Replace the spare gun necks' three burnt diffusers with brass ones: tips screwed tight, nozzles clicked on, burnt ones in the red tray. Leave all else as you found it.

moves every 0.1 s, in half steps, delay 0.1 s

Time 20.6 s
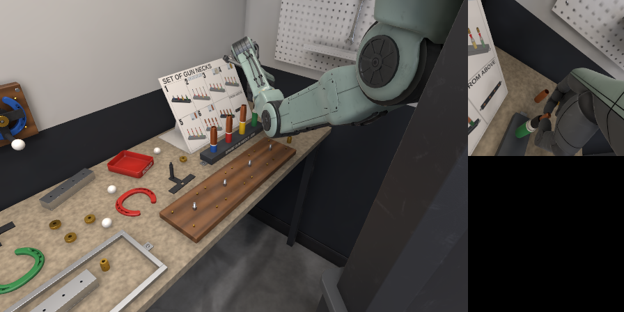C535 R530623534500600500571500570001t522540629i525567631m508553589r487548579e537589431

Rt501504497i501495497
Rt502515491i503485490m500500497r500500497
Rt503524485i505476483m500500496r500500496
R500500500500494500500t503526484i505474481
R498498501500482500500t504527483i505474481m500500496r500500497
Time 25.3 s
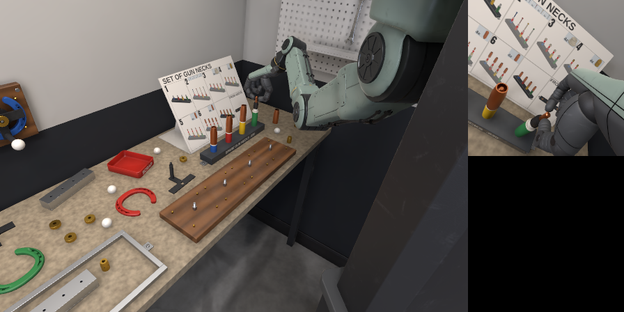C535 R529623536500600499427500568006t523538629i524575631m508553588r487549579e559586438

R501500498500572500500
R502500499502572499500
R499502498501570498500
R499502498499570498500
R499500498499572498500
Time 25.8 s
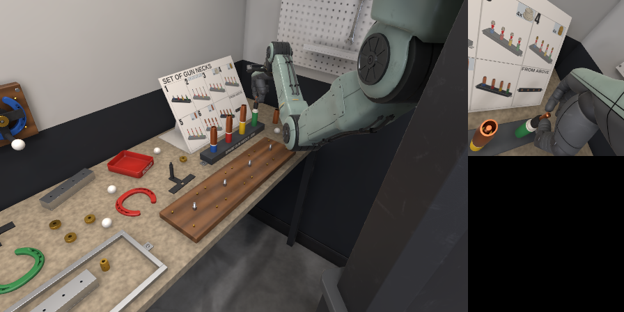C535 R529623535499600500486500599006t523538629i524575631m508553590r487548579e552597428

R501500498499572498500
R499500498499572498500
R499502498499558498500
R499500498499528498500
hold
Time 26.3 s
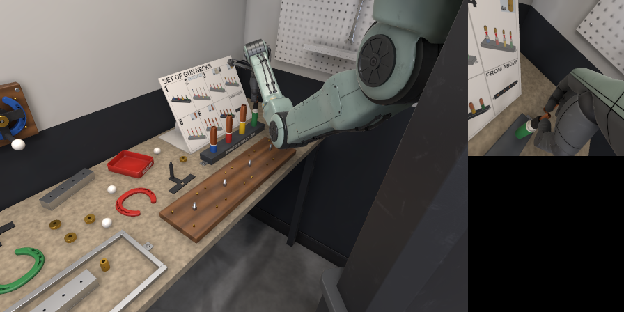C535 R530623535499600501545500589006t523538629i524575631m508553590r487548579e543595428

R500500500499500498500
hold
hold
Rt500502500i501496500
R499500498t500504500i501495500
